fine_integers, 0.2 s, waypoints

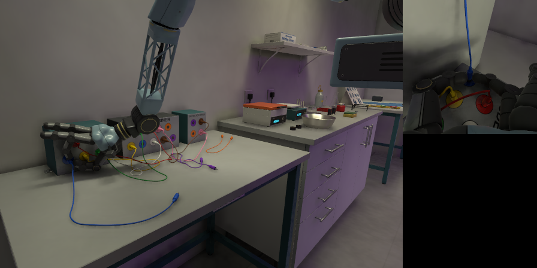R 874 404 51, 50 73 -48, 3 53 84, 9, tips 0 -17 158, 30 124 157, 0 15 160, -30 125 156. Camera 67 702 330, 62 -74 -24, -76 -65 2
87365,40429,5129,3787,23479,12814,887,0,-1697,15786,3034,12437,15665,0,1520,15998,-3034,12512,15617

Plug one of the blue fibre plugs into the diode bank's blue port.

87294,40541,5106,3823,23367,12761,1476,0,-1931,15773,3034,12430,15642,0,1720,15998,-3034,12489,15640
